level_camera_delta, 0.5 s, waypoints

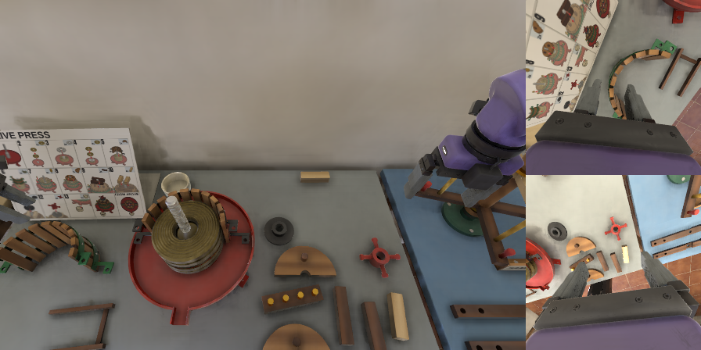R 329 391 262, 0 100 1, 98 0 -17, 94. L -601 554 322, 25 97 8, 29 0 -96, 44. Base. Head 0 52. Camera 754, 0 79 62, 100 0 0

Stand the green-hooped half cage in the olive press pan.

R500500500 L491581496500498500500 B500500500 E500499
